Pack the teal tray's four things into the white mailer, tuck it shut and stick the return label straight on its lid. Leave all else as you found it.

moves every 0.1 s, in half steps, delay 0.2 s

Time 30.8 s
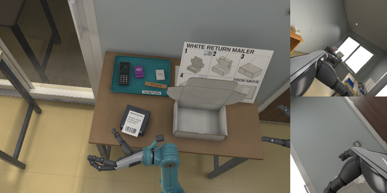C563 R614685320417507555551470581096t515488623i521606624m504606625e693647256 L478706306419502559559508581096t515512623i521394624m504394625e545774271

hold
R499494499 L499494499e510494504
R500478497e501482496 L500480497e521480510
R500464497e501470493 L500466497e527466510
R501464499e501468496 L500464500e527460507
R500478503e503480500 L500476503e525470506
Le520488506
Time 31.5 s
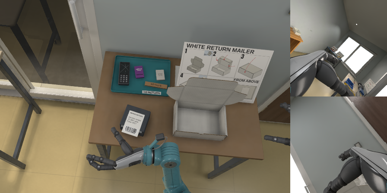C563 R614679319417507555551470581096t515488623i521606624m504606625e693643255 L478701306419502559559508581096t515512623i521394624m504394625e548770273

hold
R501500501
hold
hold
B500501500
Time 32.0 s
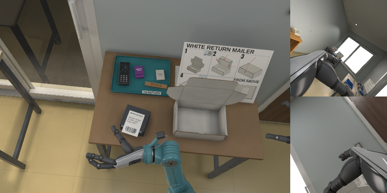C563 R614678320417507555551470581096t515488623i521606624m504606625e693641255 L478699306419502559559508581096t515512623i521394624m504394625e552766274

B503508498
B506519495
B510531492
B514541490
L497502503 B517549487
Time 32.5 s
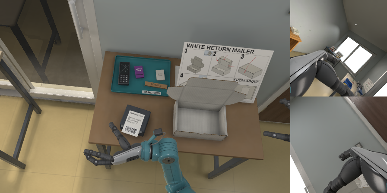C563 R611677323417507556552470580096t515488623i521606624m504606625e690641257 L475698310420502560559508580096t515512623i521394624m504394625e549766277

B518555486
B519558485
B520559485
B520558485
B519555486
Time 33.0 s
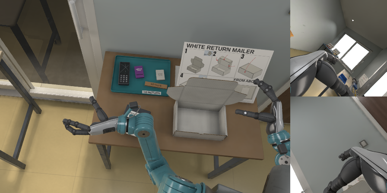C563 R592677341420507560556470578096t515488623i521606624m504606625e669641270 L455699336423502564563508577096t515512623i521394624m504394625e530766297

B517549487
B514540489
B510530492
B506520495
hold
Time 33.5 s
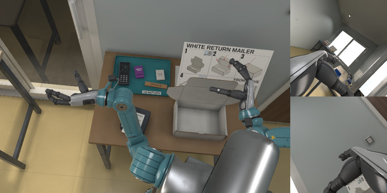C563 R575678360423507564559470575096t515488623i521606624m504606625e648641286 L438699362426502567567508574096t515512623i521394624m504394625e510766320

hold
hold
hold
hold
hold
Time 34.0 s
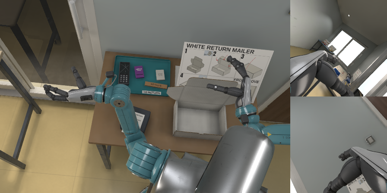C563 R574677361424507564560470574096t515488623i521606624m504606625e645641288 L437698364426502568568508573096t515512623i521394624m504394625e507766323

hold
hold
Ri499500500m500495500
Ri497500500m500471496
Ri495500500m501447477
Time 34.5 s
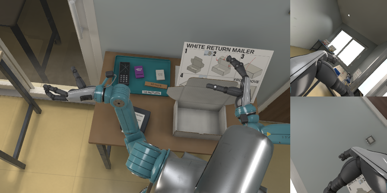C563 R574677362424507564560470574096t515488623i521606624m504606625e645641288 L437699364426502568568508573096t515512623i521394624m504394625e507766323

Ri495500500m502447460
Rm502468455
Rm501489471
Rm500499489
Rm500500497
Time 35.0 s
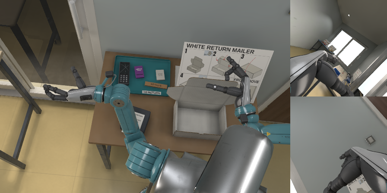C563 R574677362424507564560470574072t515488623i515605624m506544581e645641288 L437699364426502568568508573096t515512623i521394624m504394625e507766323

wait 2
Lm500503500
Li498500500m500520498
Li496500500m500547483
Li495500500m502556459
Lm502539454
